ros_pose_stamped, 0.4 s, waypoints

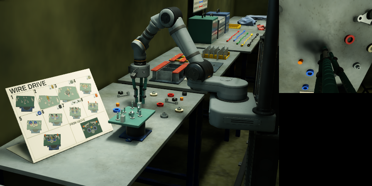R 518 -183 32, -1 0 -100, -86 -50 1, 25. Base. Camera 181 1736 699, 17 -94 -31, -98 -18 1
pose: {position: {x: 0.5181, y: -0.1834, z: 0.0315}, orientation: {x: 0.867, y: -0.499, z: -0.004, w: 0.005}}
gripper: {position: 0.0249}
base: {forward: 0.0000, left: 0.0000, turn_left: 0.000}

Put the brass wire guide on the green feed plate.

pose: {position: {x: 0.5174, y: -0.1657, z: 0.0511}, orientation: {x: 0.861, y: -0.493, z: 0.059, w: 0.110}}
gripper: {position: 0.0319}
base: {forward: 0.0000, left: -0.0001, turn_left: 0.000}
